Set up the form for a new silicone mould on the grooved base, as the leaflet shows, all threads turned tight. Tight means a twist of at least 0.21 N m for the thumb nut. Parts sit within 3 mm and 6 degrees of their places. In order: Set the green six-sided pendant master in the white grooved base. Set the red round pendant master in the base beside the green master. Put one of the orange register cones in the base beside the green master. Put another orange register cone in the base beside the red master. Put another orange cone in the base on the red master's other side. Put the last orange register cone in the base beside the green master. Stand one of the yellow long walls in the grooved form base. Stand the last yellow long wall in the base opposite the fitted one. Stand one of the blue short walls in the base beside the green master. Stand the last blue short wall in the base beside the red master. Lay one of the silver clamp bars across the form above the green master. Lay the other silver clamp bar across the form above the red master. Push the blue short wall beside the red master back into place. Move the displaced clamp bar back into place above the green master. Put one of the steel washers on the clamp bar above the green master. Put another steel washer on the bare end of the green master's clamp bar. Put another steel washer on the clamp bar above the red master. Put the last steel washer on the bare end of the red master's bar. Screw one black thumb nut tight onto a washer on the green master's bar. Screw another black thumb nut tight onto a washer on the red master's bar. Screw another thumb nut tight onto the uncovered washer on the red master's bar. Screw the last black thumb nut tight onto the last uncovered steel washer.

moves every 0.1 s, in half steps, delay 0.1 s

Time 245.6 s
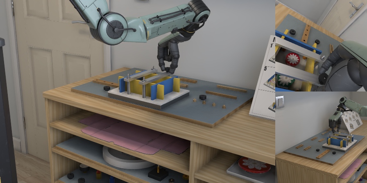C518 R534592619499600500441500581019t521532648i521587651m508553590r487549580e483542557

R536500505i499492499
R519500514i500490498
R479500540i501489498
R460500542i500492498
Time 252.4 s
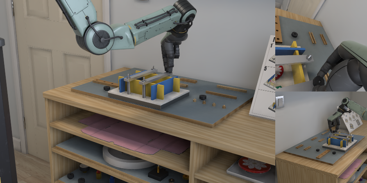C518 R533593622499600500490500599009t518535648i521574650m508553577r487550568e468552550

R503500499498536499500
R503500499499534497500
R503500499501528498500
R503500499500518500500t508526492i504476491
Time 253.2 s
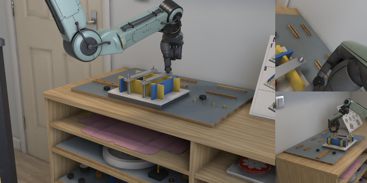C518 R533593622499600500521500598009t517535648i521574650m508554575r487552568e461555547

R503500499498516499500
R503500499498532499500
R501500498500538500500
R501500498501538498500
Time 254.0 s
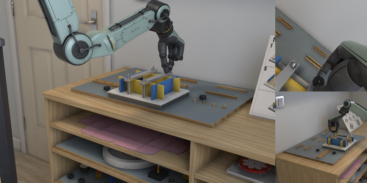C518 R533593622500600500558500582009t517535648i521574650m508554575r487552568e454558545

R501498498498524499500
R501500498498512499500
R500500500500506500500
Rt512526491
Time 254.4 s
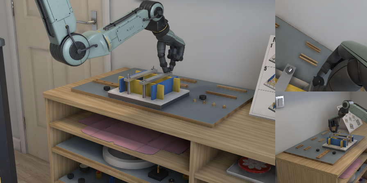C518 R534593622500600500572500570009t517535648i522573650m508554575r487552568e451558545

hold
Rt513527491
R501498498500504500500
R501498498500514500500
R501500498498524499500
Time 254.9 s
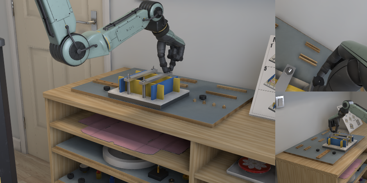C518 R534593622500600500573500568009t517535648i522573650m508554575r487552568e451558545

R498498499498528499500t514527491
R499498497500526500500
R500500500500518500500
R500500500500512500500
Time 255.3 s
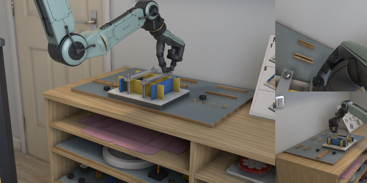C518 R534593622500600500584500554010t517535648i522574650m508554575r487552568e450558546

hold
Rt515527491i503478492
hold
hold
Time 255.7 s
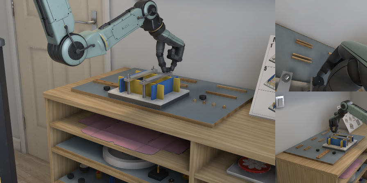C518 R534593622500600500586500552010t518535648i522574650m508554575r487552568e449558546

Rt508514497i501488497
Rt499500500i499500500
Rt500499500
Ri500501500
Rt502500500
Rt501499500i500501500
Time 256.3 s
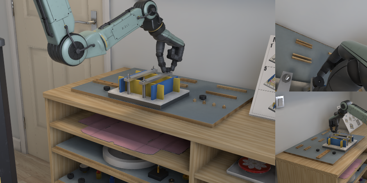C518 R534593622500600500586500551013t516533648i521576651m508554575r487552568e449558546

Rt501495500i499505499m500500501r500500501
Rt502492500i498510499m500499506r500498505
Rt502494500i498510499m500498509r500497508
Rt502498500i499505500m500498509r500497508
Rm500500507r500499506
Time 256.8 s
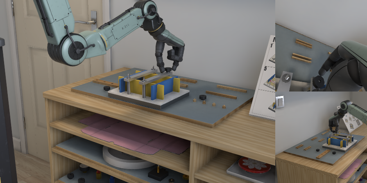C518 R534593622500600500586500551024t518526649i520586650m508552582r487549574e449558546

Rm500500503r500500504
R500492500m500500503r500500503
R500480500m500501503
R511474491500494500500m500501502
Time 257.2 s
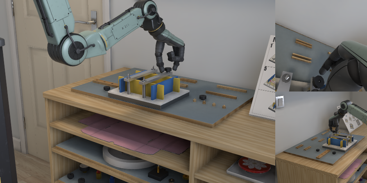C518 R534592622500600500586500551023t519527649i520586650m508551588r487549579e450558546

R530478478500480500500
R549490465500468500500m500500501
R563508455500458500500
R572520451500454500500
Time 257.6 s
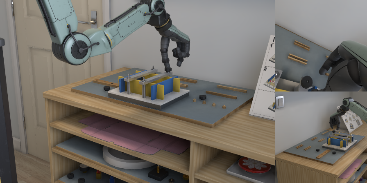C518 R540588617500600500578500562023t519527649i520586650m508552589r487549580e454557546

R572528451500452500500
R570532451500452500500
R567538454500456500500
R562542457500458500500
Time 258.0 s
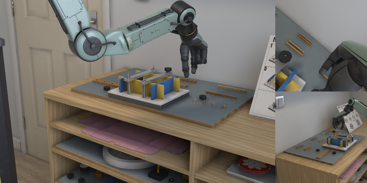C518 R557595605499600500547501588023t519527649i520586650m508552590r487549580e472552544

R549544463500466500500
R533542477501478498500
R516534488501488498500
R506520495
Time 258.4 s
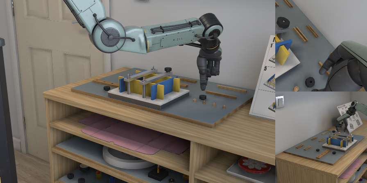C518 R567605598499600500525500597023t519527649i520586650m508552590r487549580e482546543

R500510500
R498504499
hold
hold
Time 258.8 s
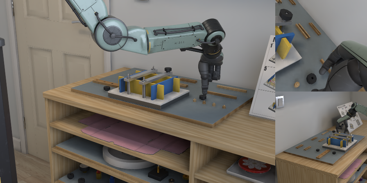C518 R567607598500600500525500597023t519527649i520586650m508552590r487549580e482546543

hold
R496516520
R492532533
R493534523
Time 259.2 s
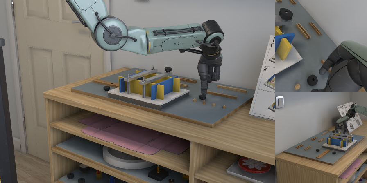C518 R566609601499600500525500597023t519527649i520586650m508552590r487549580e482546544

R498526508
R500516500
R501508498
R502504501
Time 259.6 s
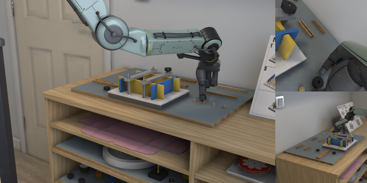C518 R566614602500600500525500597023t519527649i520586650m508552590r487549580e483545545

hold
hold
hold
Rt500501500i500499500
Rt500505500i500495500
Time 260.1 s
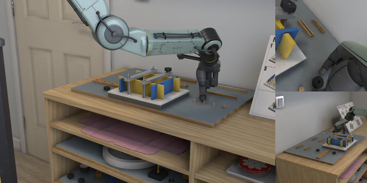C518 R566615603500600500525500597023t519527649i520586650m508552590r487549580e483545545

hold
Rt500504500i500495500
Rt500504500i500495500
Ri501495500
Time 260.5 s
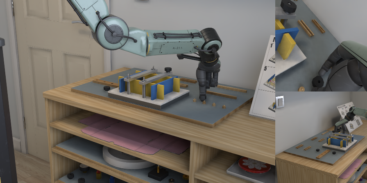C518 R566615603500600500525500597016t519531649i520581650m508552590r487549580e483545545

Rt500504500i501495500
Rt500504500i501495500
Rt500501500i500499500
Rt500505499i500495499m500500498r500500499
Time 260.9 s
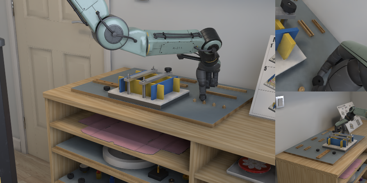C518 R566615603500600500525500597011t519534649i521577651m508552590r487549580e483545545

Rt501510497i501490497m500499496r500500496
Rt501512497i502488496
R498496499i502488496m500500496r500500496
R498482499t501513497i502487496m500500496r500500497
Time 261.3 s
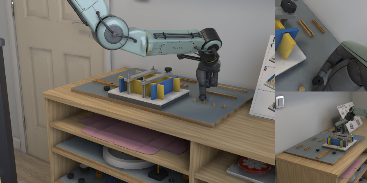C518 R566614603500600500525500597009t520535648i521575650m508551586r487549576e483546545

R497464501m500500496r500500497
R487440508m500500496r500500497
R471424518m500500496r500501497
R452418531
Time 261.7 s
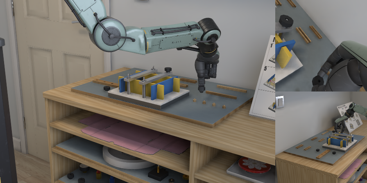C518 R563602605500600500525500597009t520535649i521575650m508552581r487549572e479548545

R434420544m500500497r500501497
R418432554
R410446558m500501498r500501497
R405460560
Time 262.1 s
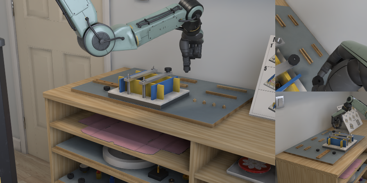C518 R546587616501600500525500597009t520535649i521575650m508552578r487550569e469552548

R403470562499498502500
R403484562m500502499r499501499
R410496558
R432514543
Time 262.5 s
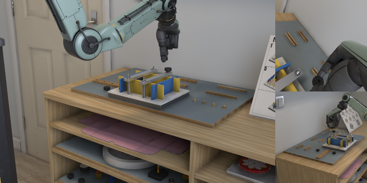C518 R525583629500600499525501597010t520535649i521575650m508554576r486551567e459555550

R456526528
R479524512
R495514503
R500506500
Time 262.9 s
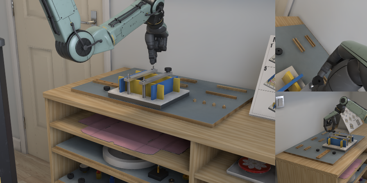C518 R519587633500600499524501597010t520535649i521575650m508554576r486552567e455556549

hold
hold
hold
R503502499
R503504499
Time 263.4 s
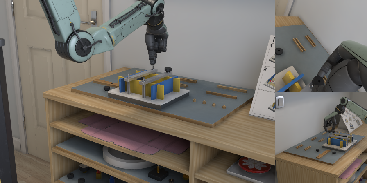C518 R519587633500600500524500597010t520535649i521575650m508554576r486552567e455557549

R503506499
R501508498
R500510500
R500512500
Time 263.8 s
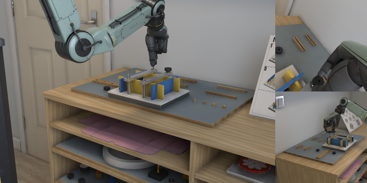C518 R519589633500600500524500597010t520535649i521575650m508554576r486552567e455557549

R500512500
R500510500
R500506500
hold
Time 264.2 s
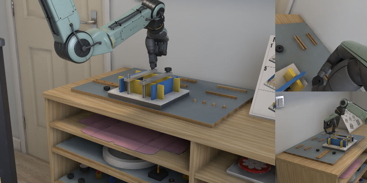C518 R519591633500600500524500597011t520535649i521575650m508554576r486552567e454557549

hold
Rt500507499i501494499
Rt500501500i500499500
Rt500499500i500501500
hold
Rt500499500i500501500
Ri500501500
Rt500497500i499503500
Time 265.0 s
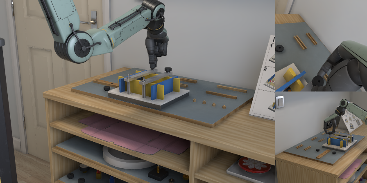C518 R519592633500600500524500597014t520533649i521577650m508555576r486552567e454557549

hold
Rm500500501r500500501
Rt500500499i500501500m500501504r500498506
R490500491500492500500t500501500i500501500m500500507r501497508
R473500473500478500500i500501500m500498508r501497508
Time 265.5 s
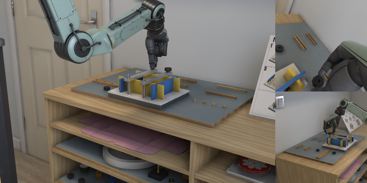C518 R519592633500600500524500597018t520530649i520580650m508555577r486551569e454557549

R477500472501478498500i500501500m499499505r501499506
R499502489500488500500r500500504
R515502500i501490499m500500503
R523502499i501488499
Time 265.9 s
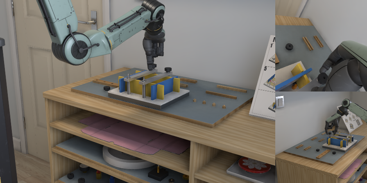C518 R517592630501600500511500599021t520531649i520589651m508554585r487548578e454557547

R528502492i501488498m500500502
R529500482i501488498m500499502
R520500502498494499500i501487498
R508500547498480499500i502487498
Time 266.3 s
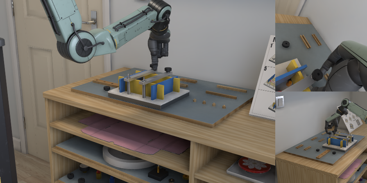C518 R522592629500600500511500599018t520531649i520584651m508553588r487548578e458556549

R496500558500476500500i501491498
R486500525i500501500
R480500498i499506501r500500501
R473500493i499507501
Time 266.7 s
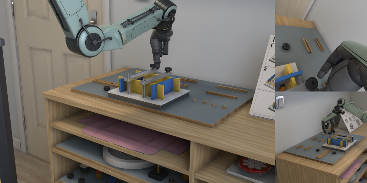C518 R521592636500600499499501600016t516528649i521574649m508552589r487548578e461554553

R468500501t505504499i499505501
R469500513t506506499
R480502496500492500500t507508499
R498502453500478500500t505511498
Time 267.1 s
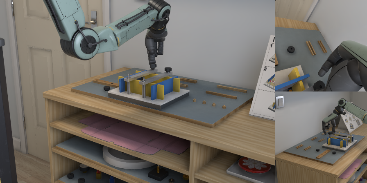C518 R516592636500600500499500600023t518524649i520580650m508552589r487548579e458555552

R512500443499478502500t502508499
R518498476t499500500m500500501
R522498503500498500500t497497501
R529500509i500494499
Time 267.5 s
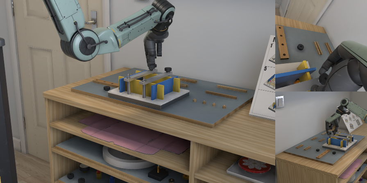C518 R517592629500600500485500599016t522534648i520586651m508552589r487548579e460555550

R534500498i500493498
R535500488i500492498
R519500506500494500500i500491498
R493500548500478500500i501491499
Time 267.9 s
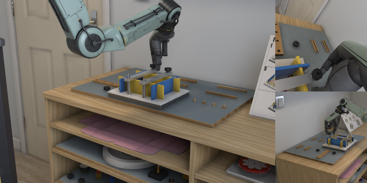C518 R523592629500600500485500599018t519531649i520584650m508552590r487548579e465553553

R480498557498476499500i500494499
R481500521i500501500
R482500492i499503501
R476500484t503504499
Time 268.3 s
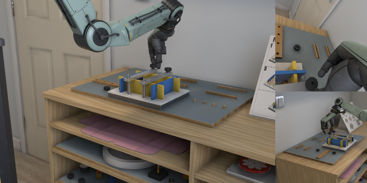C518 R520592637501600499473501596018t516528649i521578649m508552590r487549579e467551557

R469500490i499502501
R467500504t506506499i500501500
R482500490500492500500t506508499
R511502453500478500500t505511499
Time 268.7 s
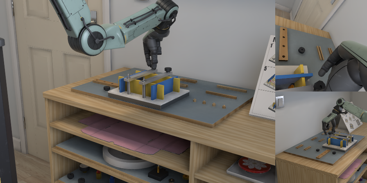C518 R515592635501600499472501596022t519525649i520581650m508552590r487549579e463553555

R525502447499478502500t503508499
R522500482t499500500
R520500509500498500500t498497500
R525500514t497496501i499494499
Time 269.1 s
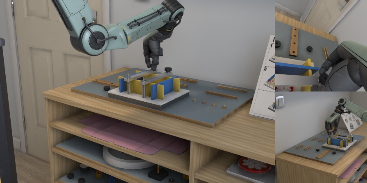C518 R518592629500600500460500592016t522534648i520586651m508552590r487549579e467551555

R532500506
R537500497i500492498
R518500510500494500500
R482500545500480500500i501491499
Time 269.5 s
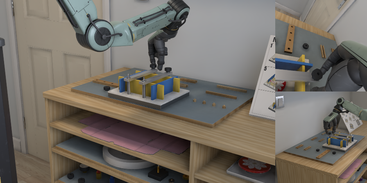C518 R524592631500600500459500591018t520531649i520584650m508552590r487548579e472548557

R466498548500478500500i500494499
R476500516498488499500i500501501
R483500486i499503500
R481500479t502504499i499504501
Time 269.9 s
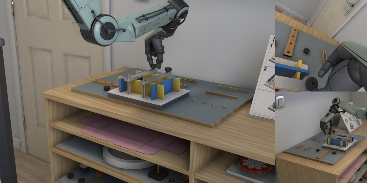C518 R519592637501600499448501586019t516528649i520578650m508552590r487549579e472547561

R474502483t505505499
R468500494t506506499i500501500
R484500484500496500500t507508499
R520500458500486500500t505511499
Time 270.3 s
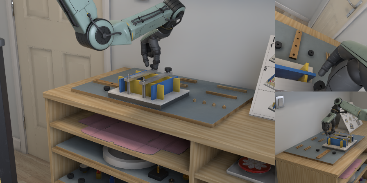C518 R514592634500600499448501585022t519526649i520581650m508552590r487549579e468549558

R537502455500486500500t503508499
R527500488t499500500
R519500512t498497501
R521500519500500500500t497496500i499494499
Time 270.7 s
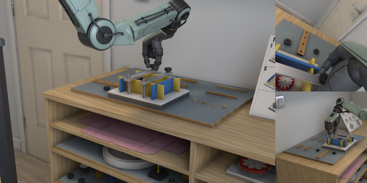C518 R519592629500600500441500581016t522534648i521586651m508552590r487549579e473547558

R529502513t498498500i499492499
R536502505t499499500i500491499
R517500514i501490499
R477500541i501490498
